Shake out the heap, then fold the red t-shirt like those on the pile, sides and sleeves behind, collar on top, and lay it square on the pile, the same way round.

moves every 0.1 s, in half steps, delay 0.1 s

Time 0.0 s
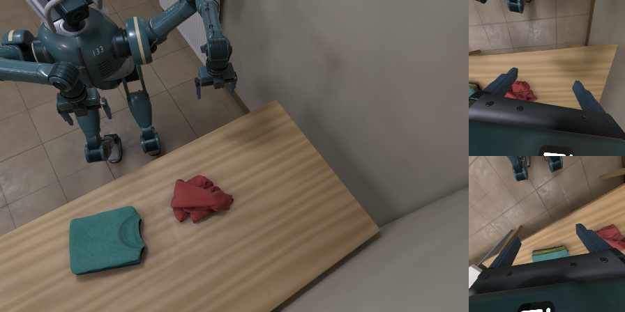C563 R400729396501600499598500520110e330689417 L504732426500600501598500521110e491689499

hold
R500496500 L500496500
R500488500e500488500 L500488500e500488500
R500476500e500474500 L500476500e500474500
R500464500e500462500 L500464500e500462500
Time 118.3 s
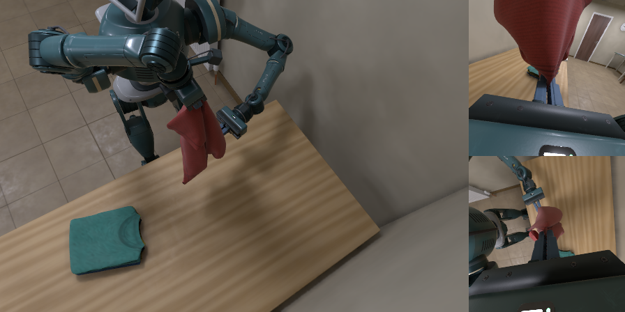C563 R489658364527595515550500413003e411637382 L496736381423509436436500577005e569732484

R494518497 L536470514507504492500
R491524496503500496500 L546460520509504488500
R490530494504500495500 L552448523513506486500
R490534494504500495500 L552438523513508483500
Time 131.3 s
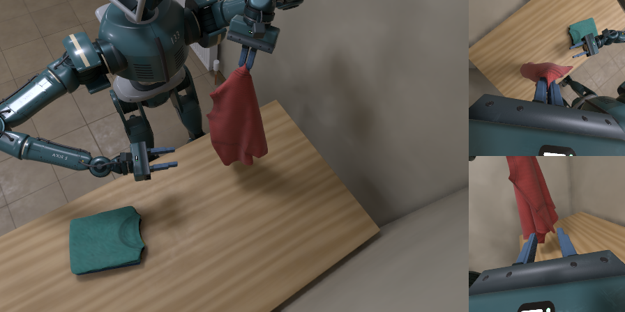C563 R472726361597511519520500402040e348699368 L517657384486591461406500535005e555652459

R515500510499506498500 L498500505500474500500
R515502510499506498500 L497500504500472500500
R512502509502506499500 L497500504500472500500
R512500509502506499500 L497498504500474500500
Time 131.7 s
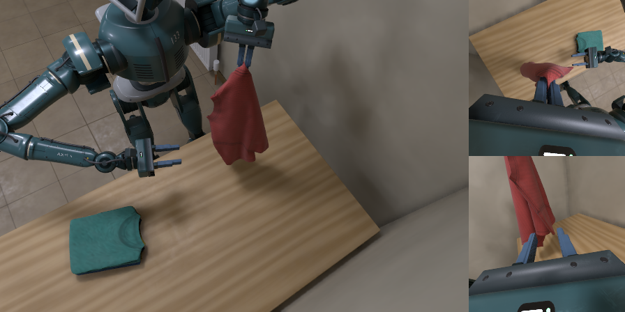C563 R475726363598510515515500401040e349702367 L517657385494591458401500515005e554649461

R515500510500506500500 L498500505500474500500
R515502510499506498500 L498500505500472500500
R514502508499506498500 L498500505500472500500
R512500509502506499500 L497500504500472500500
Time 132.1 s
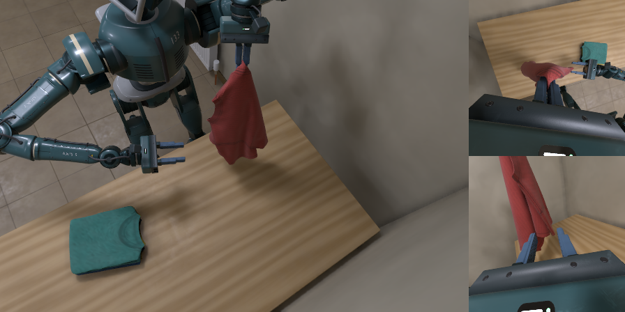C563 R478726365599509510510500401040e350705366 L517657386503591458400500494004e552647462

R512500509502506499500 L497500504500472500500
R512500509499506498500 L498500505500474500500
R512500509499506498500 L498500505502474499500
R514500508500506500500 L498498505500474500500
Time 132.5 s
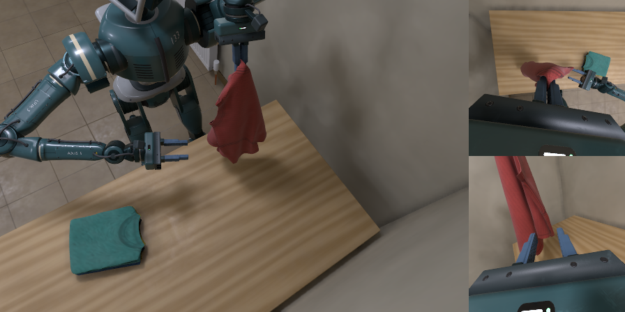C563 R481726367600508506506500400040e352711366 L516657387511591459403500474004e550644463

R514500508500506500500 L497498504500472500500
R512500509501504497500 L497500504500474500500
R508500507501504497500e507538508 L497500504500480500500
R506500503500504500500e504532507 L499500503500484500500
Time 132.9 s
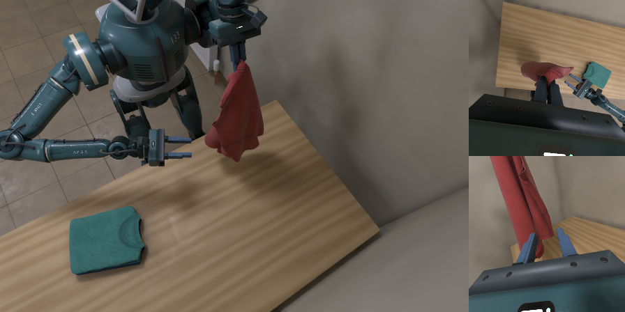C563 R483726368600507502502500400040e354718367 L516657388519591462410500456004e546641463

R504500503500504500500e503520505 L499500503500488500500
Re502510503
hold
hold
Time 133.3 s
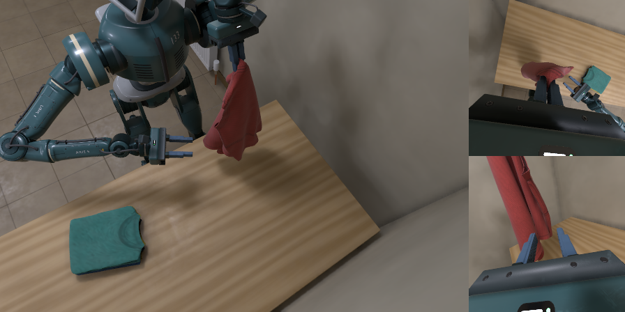C563 R484726369600507500500500400040e354723368 L516657388521591463413500450004e545640463

hold
hold
hold
hold
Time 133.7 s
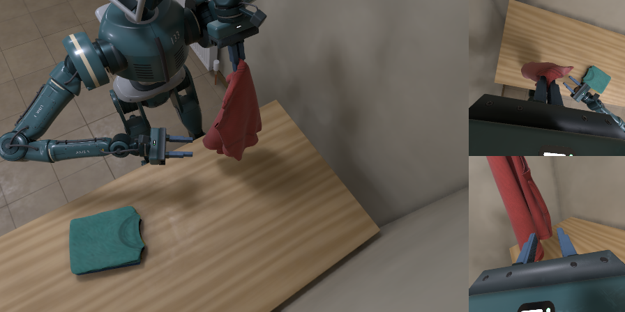C563 R484726369600507500500500400040e354723368 L516657388521591463413500450004e545640463

hold
hold
hold
hold
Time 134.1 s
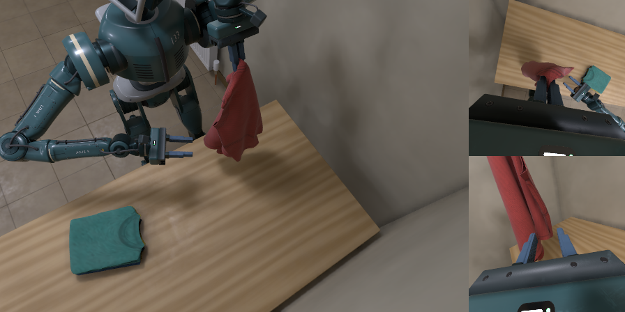C563 R484726369600507500500500400040e354723368 L516657388521591463413500450004e545640463

hold
hold
hold
hold
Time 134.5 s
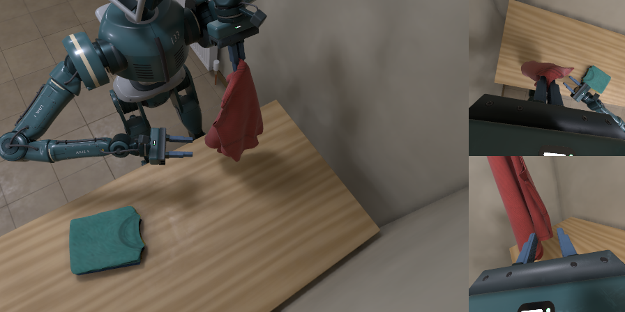C563 R484726369600507500500500400040e354723368 L516657388521591463413500450004e545640463

hold
hold
hold
hold
hold
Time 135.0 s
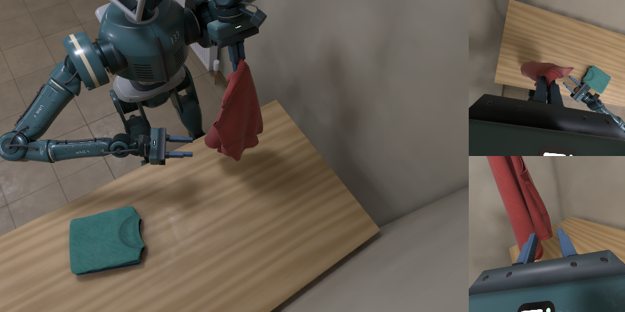C563 R484726369600507500500500400040e354723368 L516657388521591463413500450004e545640463

hold
hold
hold
hold
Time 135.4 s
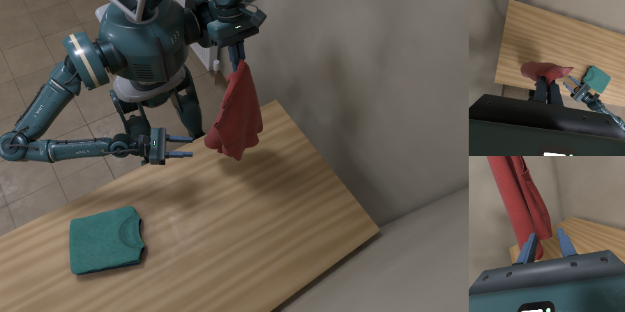C563 R484726369600507500500500400040e354723368 L516657388521591463413500450004e545640463

hold
hold
hold
hold
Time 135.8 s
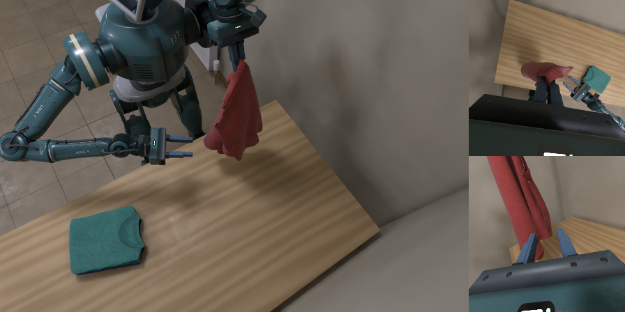C563 R484726369600507500500500400040e354723368 L516657388521591463413500450004e545640463

hold
hold
hold
hold
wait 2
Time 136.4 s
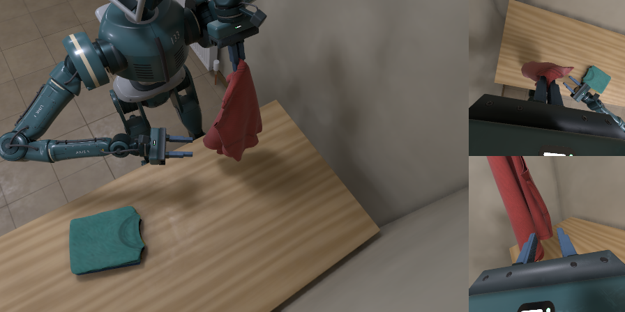C563 R484726369600507500500500400040e354723368 L516657388521591463413500450004e545640463

hold
hold
hold
hold
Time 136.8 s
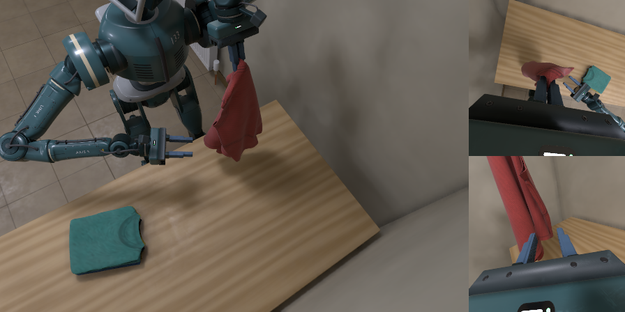C563 R484726369600507500500500400040e354723368 L516657388521591463413500450004e545640463

hold
hold
hold
hold
R509498504500502500496
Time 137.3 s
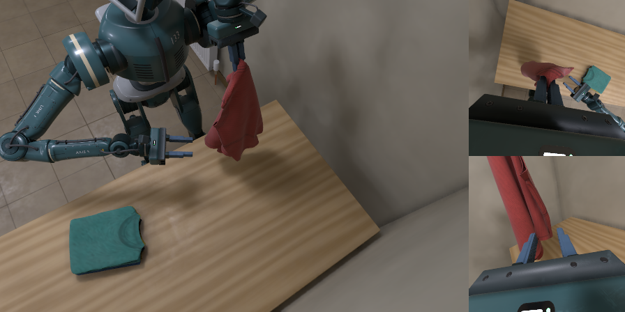C563 R484726369600507500500500400040e354723368 L516657388521591463413500450004e545640463

R517498509500506500500
R526496513500512500500
R535494513498516501500
R541494511500520500500
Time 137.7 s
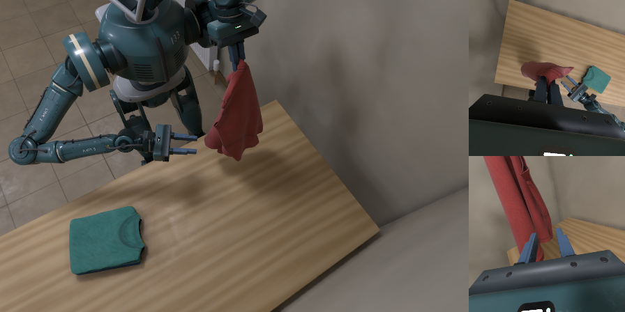C563 R488726371600507494494500400036e358731369 L516657388521591463413500450004e545640463

R543494510500522500500e575586520
R543494508500522500500
R543496508500522500500
R541498504500524500500
